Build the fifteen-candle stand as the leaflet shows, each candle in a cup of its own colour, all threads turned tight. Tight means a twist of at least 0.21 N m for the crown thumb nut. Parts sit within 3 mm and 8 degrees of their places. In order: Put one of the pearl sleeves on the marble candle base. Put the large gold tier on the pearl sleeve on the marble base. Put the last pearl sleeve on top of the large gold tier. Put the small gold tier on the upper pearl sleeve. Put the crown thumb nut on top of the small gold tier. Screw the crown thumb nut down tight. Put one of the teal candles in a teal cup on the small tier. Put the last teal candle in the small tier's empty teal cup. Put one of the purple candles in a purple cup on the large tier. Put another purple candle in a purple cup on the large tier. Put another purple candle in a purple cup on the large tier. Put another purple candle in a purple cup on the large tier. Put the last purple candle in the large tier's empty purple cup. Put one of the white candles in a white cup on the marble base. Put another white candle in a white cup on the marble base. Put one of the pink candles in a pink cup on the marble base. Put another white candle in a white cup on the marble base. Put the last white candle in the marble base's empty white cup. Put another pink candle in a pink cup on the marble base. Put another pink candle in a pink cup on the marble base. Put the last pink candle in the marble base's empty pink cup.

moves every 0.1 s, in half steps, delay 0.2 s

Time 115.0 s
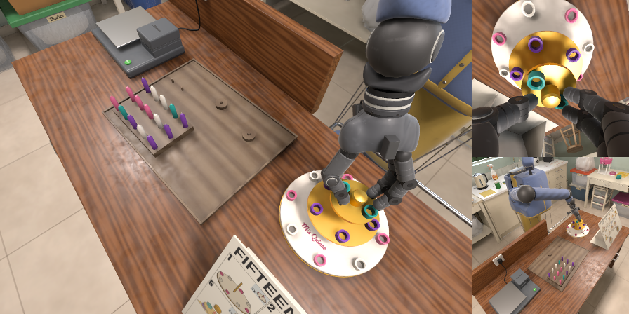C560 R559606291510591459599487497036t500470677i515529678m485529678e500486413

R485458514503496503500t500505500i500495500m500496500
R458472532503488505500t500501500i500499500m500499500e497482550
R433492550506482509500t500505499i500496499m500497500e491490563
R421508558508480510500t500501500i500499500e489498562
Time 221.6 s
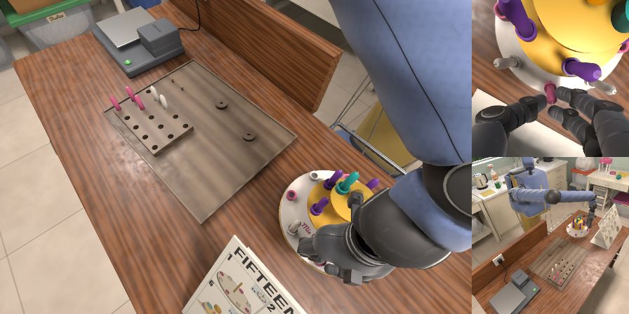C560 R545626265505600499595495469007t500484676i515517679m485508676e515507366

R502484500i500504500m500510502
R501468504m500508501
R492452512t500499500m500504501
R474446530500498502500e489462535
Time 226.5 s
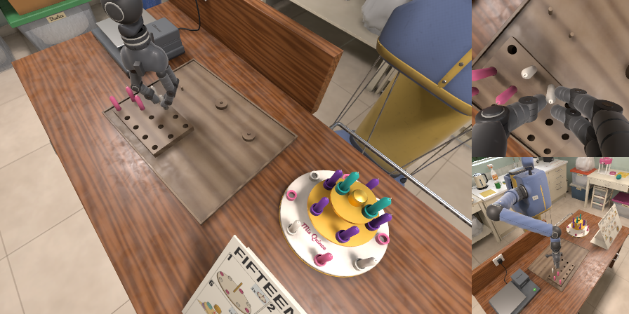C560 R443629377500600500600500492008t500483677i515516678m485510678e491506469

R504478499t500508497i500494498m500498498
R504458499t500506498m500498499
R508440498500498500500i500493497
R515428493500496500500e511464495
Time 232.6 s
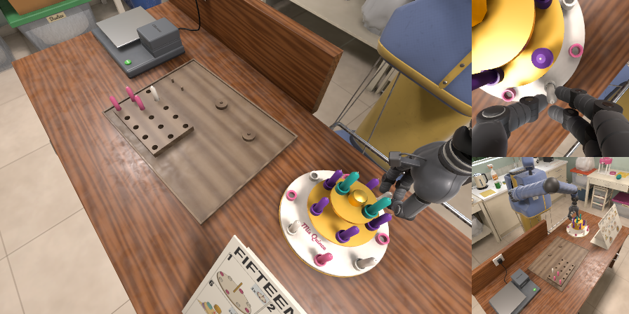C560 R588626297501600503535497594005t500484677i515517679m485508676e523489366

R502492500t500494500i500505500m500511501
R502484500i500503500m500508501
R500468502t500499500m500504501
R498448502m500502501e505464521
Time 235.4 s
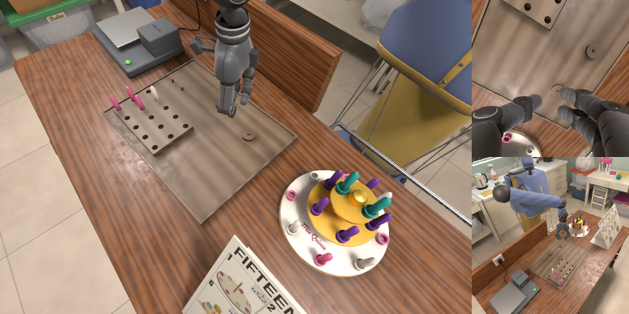C560 R494608353501600501534499594023t500477676i515522678m485522678e499481454

R415514550e481554553
R413516552
R413514552
R413512550500498502500
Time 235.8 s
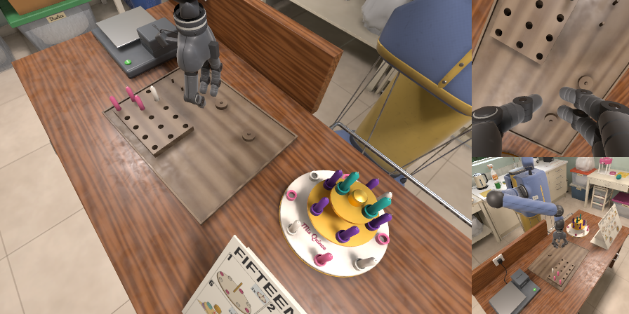C560 R475612365501600500534499594023t500477676i515522678m485522678e496489465

R415512550
R413514552e496518519
R415514550e493522516
R420512546498500502500e488542521
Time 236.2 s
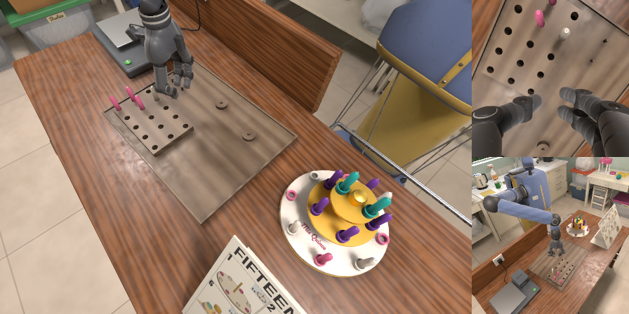C560 R455616376501600500533499594023t500477676i515522678m485522678e496493471

R438510536e487544517
R459506526
R482500510
R496496501
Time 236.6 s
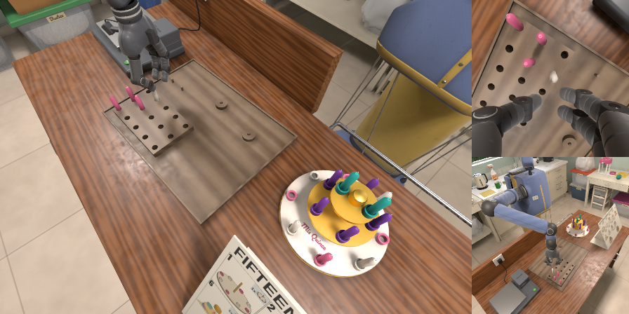C560 R439619386501600500533500594023t500477676i515522678m485522678e494500475

hold
R504496499500500502500
hold
R502500500
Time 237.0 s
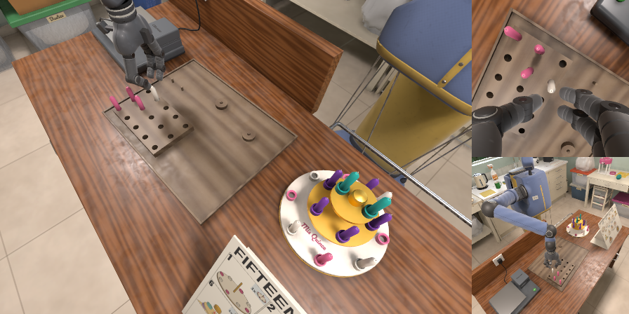C560 R437619387500600500534500594023t500477676i515522678m485522678e494500475

R500518500
R500538500t500503500i500496500m500496500
R502544500t500504500i500495500m500495500
R502536500i500495500
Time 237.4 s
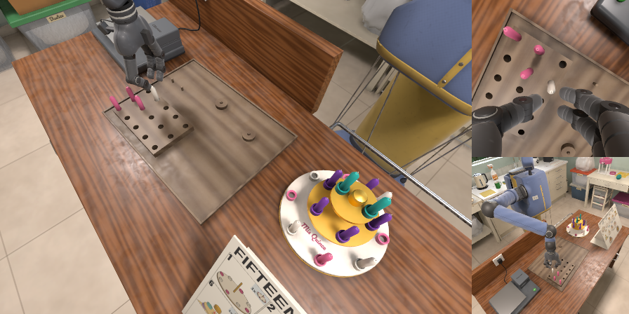C560 R437622387500600500534500594023t500477676i515522678m485522678e493502474

R502516500t500504500i500495500m500495500
Rt500504500i500495500m500495500
R504496499t500504500i500495500m500495500
Rt500504500i500495500m500495500
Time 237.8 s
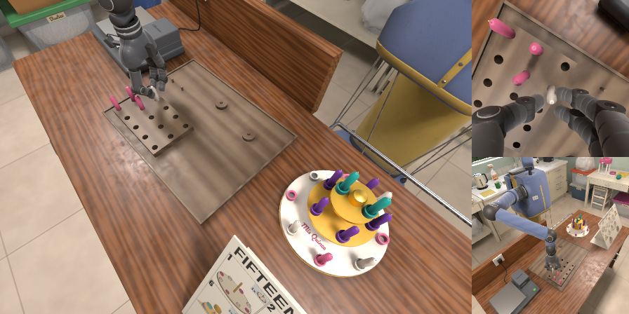C560 R437629387500600500534500594012t500482676i515516678m485516678e492505474

Rt500499500i500500499m500495500
Ri500500499m500495500
Rt500502499i500497499m500499499
R504494499t500506499i500494499m500499499
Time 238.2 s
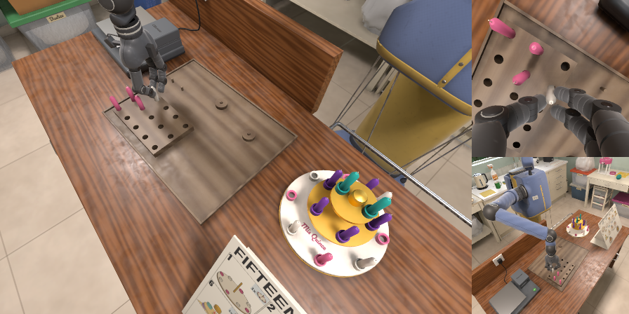C560 R437629387500600500534500594007t500483677i515515678m485510678e492505474

R504476499t500507498i500494499m500498499
R502456500i500494498m500498499
R506436499i500493497e508474498
R513428495500496500500t500505498e512464497
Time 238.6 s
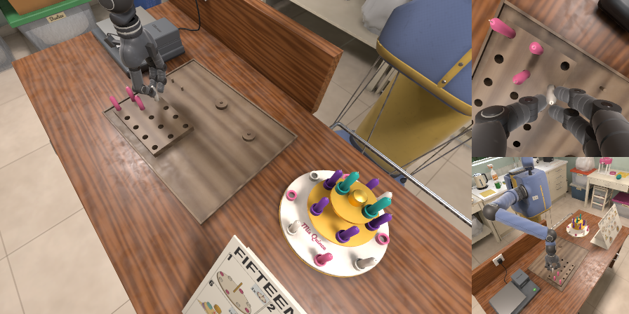C560 R437626387500600500533500594004t500485676i515514679m485508677e493503475

R538432479500486500500
R566448465502478500500
R585474457502470502500
R596494450500466502500
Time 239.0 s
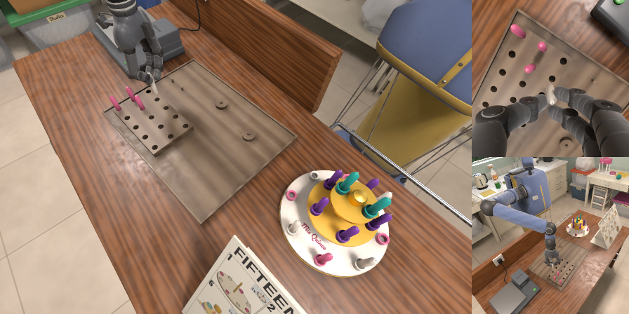C560 R443613384500600500527501596003t500485676i515514679m485507676e496495475

R599504449500466500500e499490476
R599504449502466500500e499486469
R599502449502464500500e499490466
R601502447500464498500e498492464
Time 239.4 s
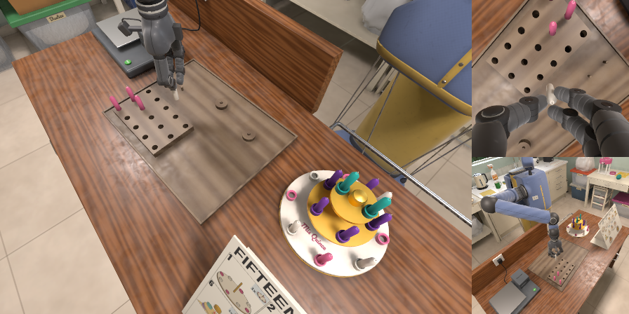C560 R462612373498600500503500600003t500485676i515514678m485507676e496491471

R599504449500464498500
R599504449500466500500
R599504449500466500500
R599504449502464498500e500488443
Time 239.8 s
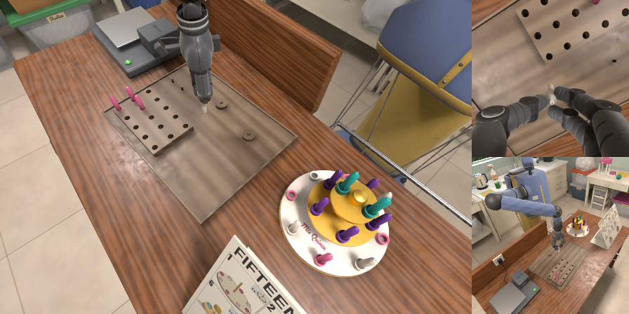C560 R484613362497600501475499597003t500485676i515514678m485507676e496488461

R599504449502464498500e502486436
R599502447500466500500e502490436
R599504449500466500500e503494432
R599504449502464500500e506494425
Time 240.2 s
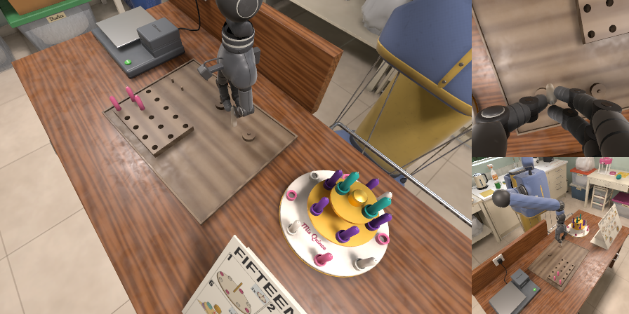C560 R505615351497600501451497587003t500485676i515514678m485507676e497484447

R597504450502466500500e509494422
R597504450502466500500e511494420
R599504449500464498500e516494417
R599506449500464498500
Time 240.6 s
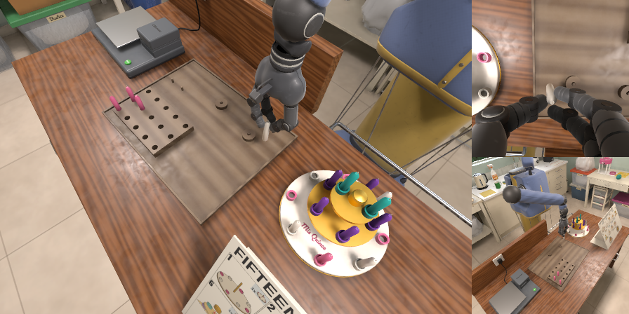C560 R526616340496600501430496571003t500485676i515514678m485507676e500482428

R596504450502466500500
R592502453502468500500
R574502463500476500500
R550502477500484500500
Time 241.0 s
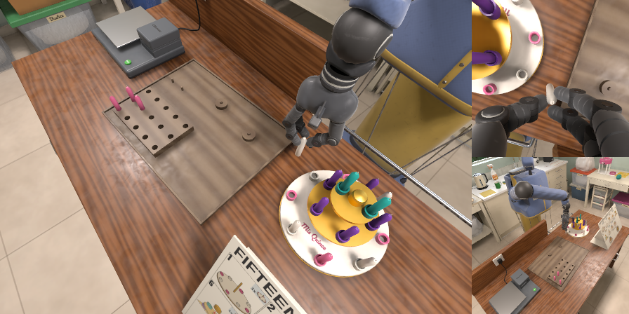C560 R547617329495600502414495550003t500485676i515514678m485507676e505480408

R526500488500490498500
R509498496
hold
hold
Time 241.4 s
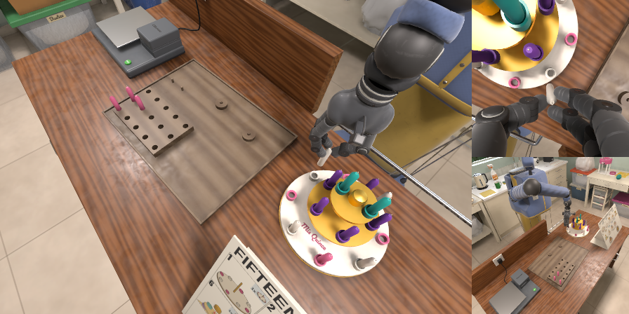C560 R556618324495600501409495540003t500485676i515514678m485507676e507480402

R491502477e502504489
R481508459e504508479
R485512469
R496512491
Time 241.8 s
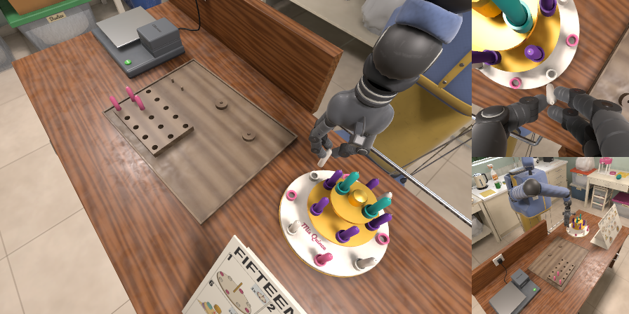C560 R554618321496600501409495540003t500485676i515514678m485507676e508481400

R500512502
R502512502
R502514500
R504514499
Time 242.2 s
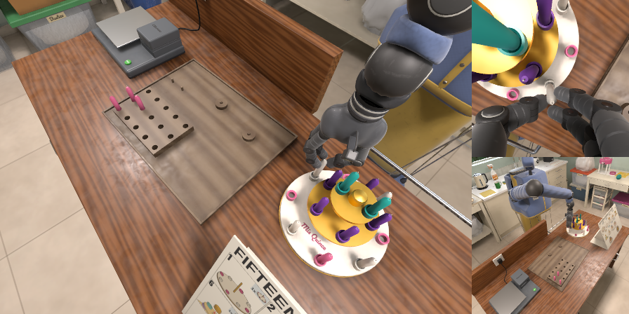C560 R552622319496600501409496540003t500485676i515514678m485507676e507483398

R504516499
R502516500
hold
R502500500
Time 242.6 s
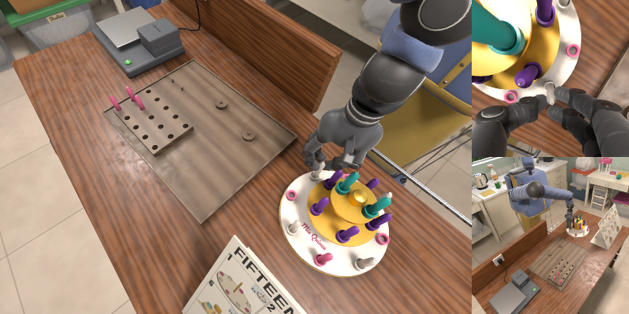C560 R552626319496600501409495540003t500485676i515514678m485507676e506486397

hold
hold
Rt500503499i500494498
R504496499t500501500i500498500
Rt500499500i500501500m500501500
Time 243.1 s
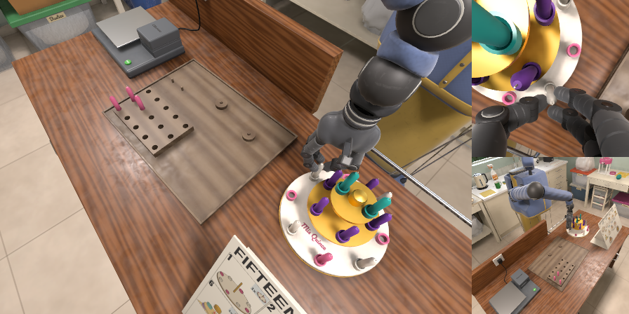C560 R552626319496600501409495540003t500485676i515514678m485507676e506486397

R502498500t500498500i500502500m500503500
Rt500497499i500503499m500504500
R502496500t500496499i500504499m500505500
R504492499t500493500i500506500m500511501
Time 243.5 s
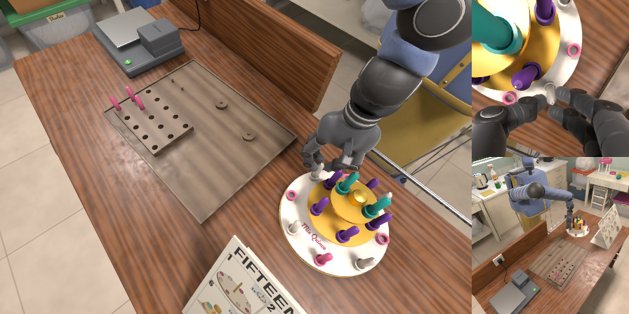C560 R552626319496600501409495540007t500483676i515516679m485509676e506486397

R502484500t500495501i500505500m500511501
R500468500m500508501
R495452503500502502500i500501500m500504501
R472442514500510500500
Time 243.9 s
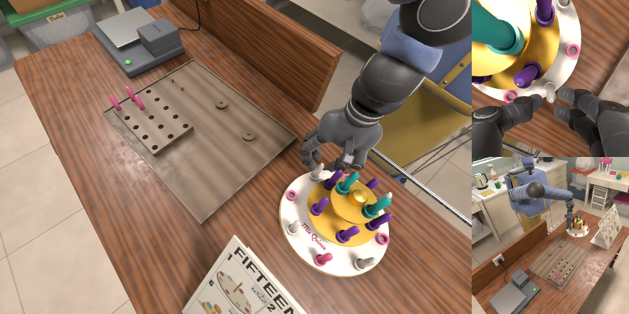C560 R552623319495600501409495540022t500477676i515522678m485520677e507484398

R446444526498516500500e489472572
R424466537498520498500m500501500e483488580
R413490542500524498500
R407502543500526500500
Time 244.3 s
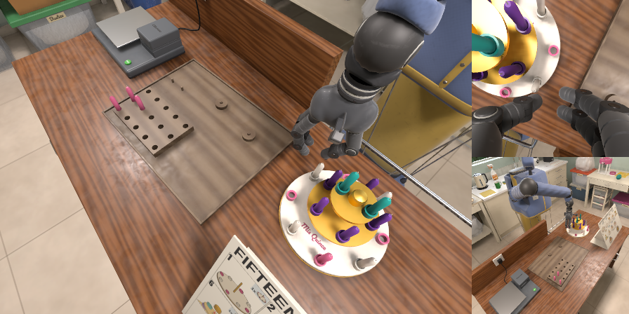C560 R541612324496600500413496550023t500476677i515522678m485521678e505478412

R407500543500524500500
R407500543500524500500
R407500543500526500500e483514569
R409500543500526502500
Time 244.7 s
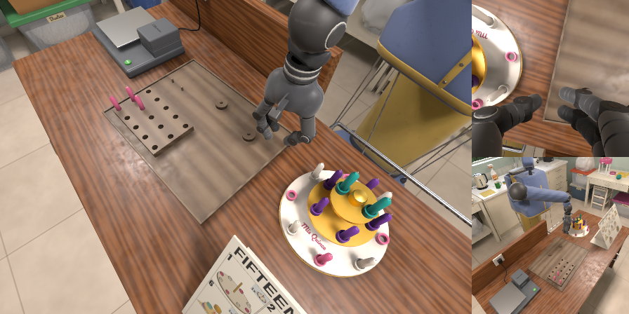C560 R520613334497600501424498565023t500476677i515522678m485522678e499482430

R409498543500524502500
R408500545500526500500
R408500545498526500500
R406500545498526502500e493516551
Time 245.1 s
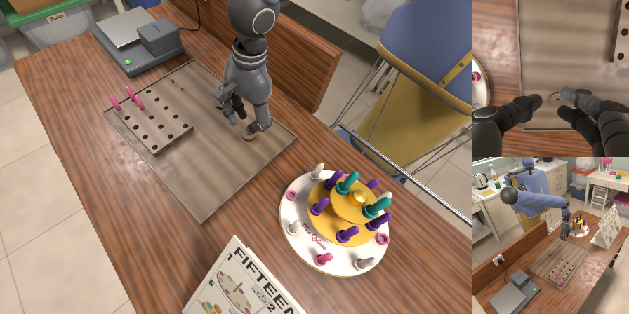C560 R500613344498600501438498579023t500476677i515522678m485522678e497485443

R405500543500526502500e495512542
R409498541500524502500e494518538
R409500543500524500500e494520536
R407500543500526500500e494518530
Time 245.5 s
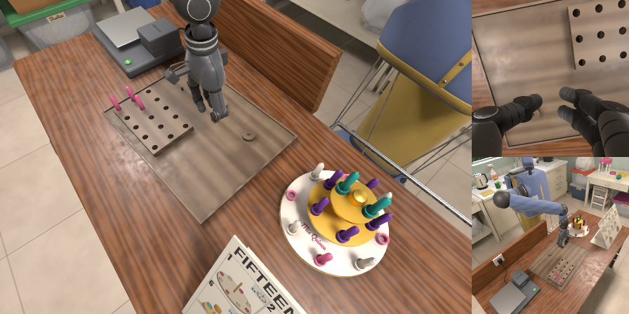C560 R479614354499600500455499589023t500476677i515522678m485522678e495488454

R405498543500526502500
R407498543500524502500
R408498545500526502500
R406500545500526502500
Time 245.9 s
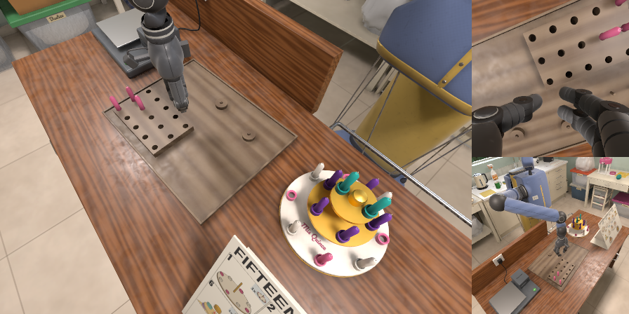C560 R458615364500600500472500596023t500476677i515522678m485522678e494492460

R407500543500526502500
R411502542500524500500e493518495
R416504539500522500500
R441512527500516502500
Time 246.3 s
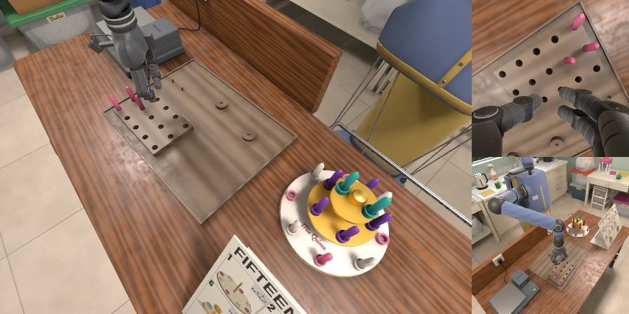C560 R437616374501600500491500600023t500476677i515522678m485522678e493496462

R467520516501510504500
R487514507
R498502500500502502500
hold
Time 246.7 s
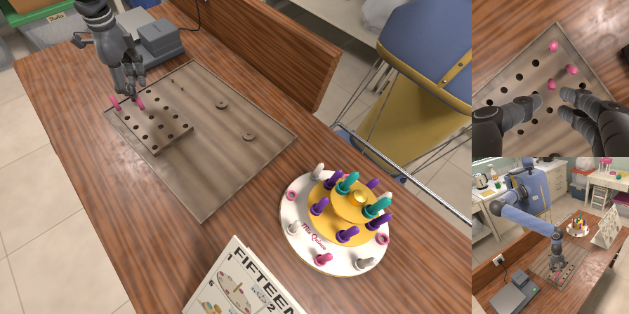C560 R427619378500600500500500600023t500477677i515522678m485522678e492499461

hold
hold
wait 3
R504494499
hold
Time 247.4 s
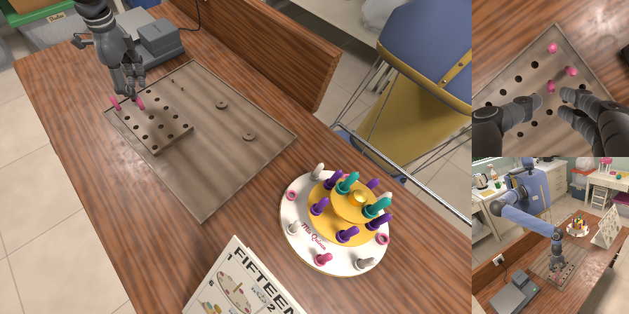C560 R427619378500600500500500600023t500477677i515522678m485522678e492499461

hold
hold
R502520498
R502542498t500504500i500496500m500496500e487540495
R502546498t500505500i500495500e487544497
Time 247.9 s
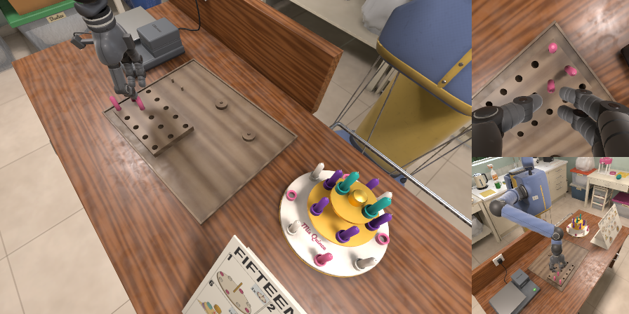C560 R428619378500600500500500600023t500477677i515522678m485522678e491500461

R500536500t500505500i500495500m500495500
R504518499t500505500i500495500m500495500
R504502499t500505500i500495500m500495500
Rt500505500i500495500m500495500
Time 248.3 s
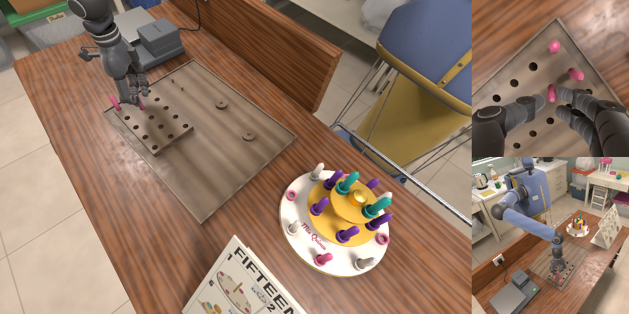C560 R427629378500600500500500600013t500482677i515517678m485517678e490506461

Rt500500499i500499500m500495500
Rt500499500m500495500
Rm500495500
Rt500502500i500497499m500500499
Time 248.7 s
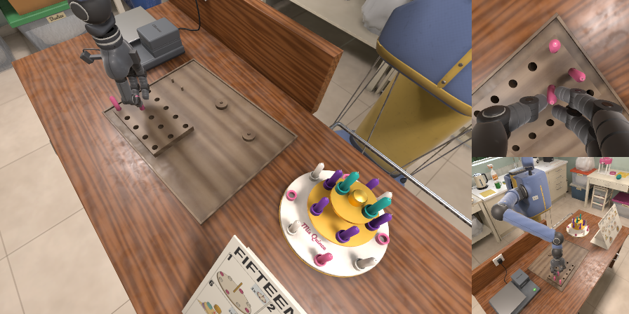C560 R427629378500600500500500600007t500484677i515516679m485511678e490506461

R504494499t500505498i500495498m500499499
R504478499t500504498i500496498m500501499
R504458499i500496499m500499500
R508440498t500503499
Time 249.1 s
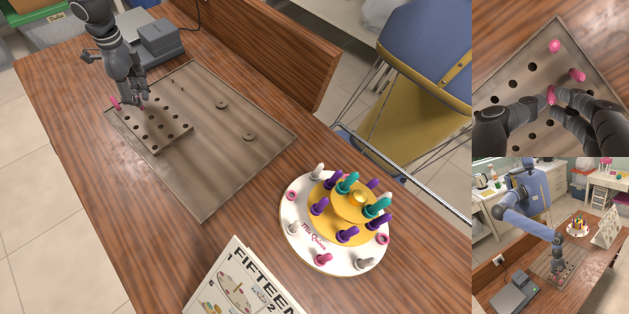C560 R427629378500600500500500600005t500485677i515515678m485509677e490505461

R515432495500498500500
R540430485500496500500
R566434475502494500500
R585450467502494500500t500503499i500494498e510470500
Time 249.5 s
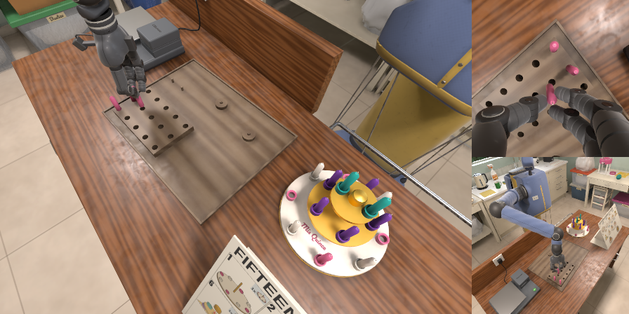C560 R429616377500600500499500600004t500485676i515515679m485508677e492498463

R596468460502492500500t500504499e507476496
R600482462502490500500m500499500e505484495
R600492462502492500500t500505498i500493497m500499499e502492491
R602500461502492498500m500498499e501496487
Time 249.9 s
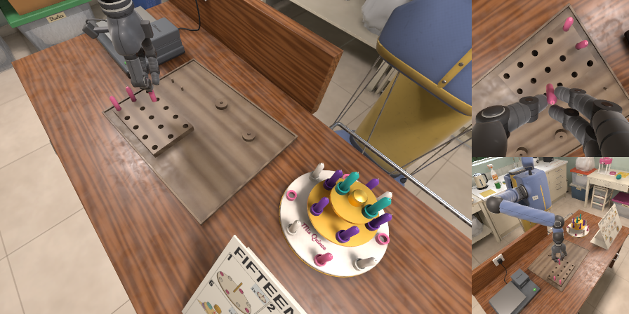C560 R448607369499600500494499600004t500485676i515515679m485508677e495492464

R602502461502492498500t500505498
R602504461502492498500
R602506461500492500500
R602508461500492500500
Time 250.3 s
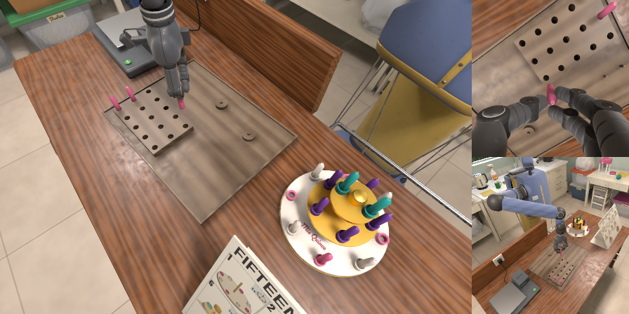C560 R469607361498600502488498599002t500486676i515515679m485507676e495490461

R602508461500490498500e498496464
R600506462502490498500
R600506460502492498500
R602506461500492498500
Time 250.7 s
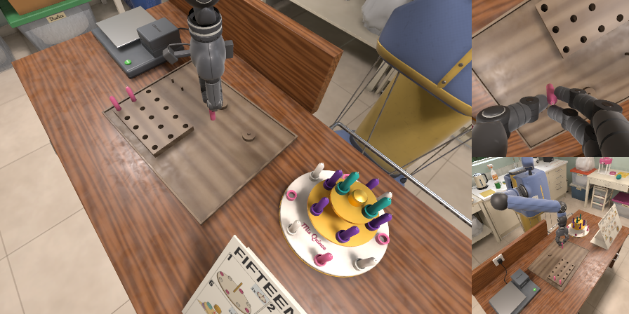C560 R491610353498600502481498598002t500486676i515515679m485506676e495488452

R600506462500492500500
R600506462502492500500e503496440
R600508462502492498500e506496435
R602506461500490498500e507498437
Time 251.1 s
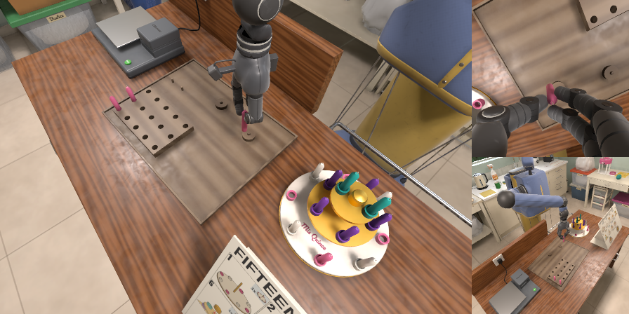C560 R512611344497600502475497597002t500486676i515515679m485506676e496487440

R600506462500490500500e507500431
R600506462502492500500e510502424
R600506462502492498500e514504423
R600508462500492498500e518504422
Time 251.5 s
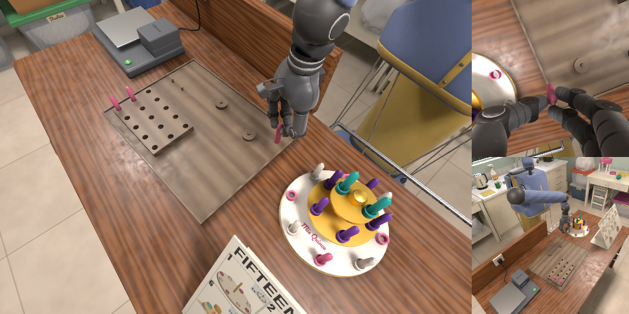C560 R533613335497600503469496595002t500486676i515515679m485506676e498486423

R598508462500492500500
R600508462500492500500
R600506462502492500500
R598506462502492498500
